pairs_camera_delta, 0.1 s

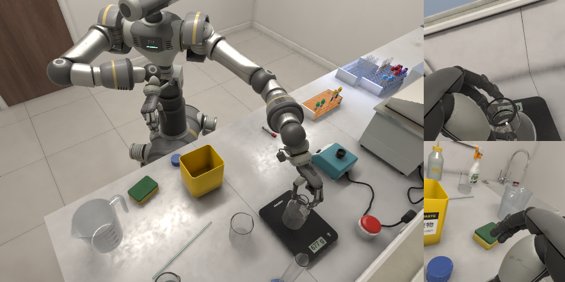R -197 -63 1023, 30 86 42, -31 50 -80, 64, tips 12 1 104, 20 78 106, 6 78 105, -9 34 56, -18 33 50. L 275 181 811, -20 90 40, -80 -38 46, 38, tips 15 -13 104, 23 -65 106, 2 -62 105, -8 -36 47, -18 -35 43. Camera 857, 2 -68 -74

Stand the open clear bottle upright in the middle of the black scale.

R: position x=+0 y=+0 z=+0 grip=+1 thumb thumb_x=+0 thumb_y=+0 thumb_z=+0 index index_x=+0 index_y=+1 index_z=+0 middle middle_x=+0 middle_y=+0 middle_z=+0 ring ring_x=+0 ring_y=+0 ring_z=+0 little little_x=+0 little_y=+0 little_z=+0 | L: position x=-1 y=-12 z=-13 rotation rx=+0.0 ry=+0.0 rz=+0.0 grip=+17 thumb thumb_x=-2 thumb_y=+10 thumb_z=-1 index index_x=-2 index_y=-9 index_z=-1 middle middle_x=+3 middle_y=-12 middle_z=+0 ring ring_x=+0 ring_y=+3 ring_z=+4 little little_x=+0 little_y=+2 little_z=+4
